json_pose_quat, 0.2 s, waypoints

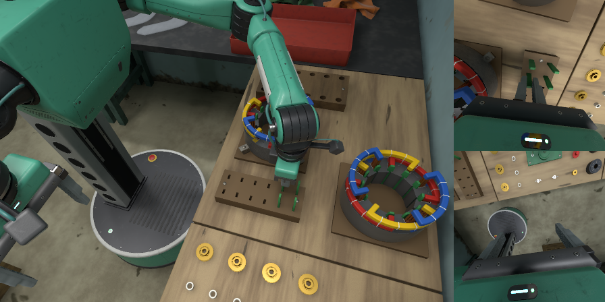R 373 -398 360, 0 0 -100, 0 -100 0, 110. L 647 -65 93, 0 -1 -100, 2 -100 1, 12. Base. Camera 679 -437 729, -26 53 -81, 94 32 -9
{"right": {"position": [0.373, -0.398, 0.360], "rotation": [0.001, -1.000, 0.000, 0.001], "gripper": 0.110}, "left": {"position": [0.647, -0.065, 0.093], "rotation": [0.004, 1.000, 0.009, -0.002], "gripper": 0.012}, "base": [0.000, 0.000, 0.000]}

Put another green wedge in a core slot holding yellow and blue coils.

{"left": {"position": [0.648, -0.065, 0.122], "rotation": [0.003, 1.000, 0.005, -0.003], "gripper": 0.008}}
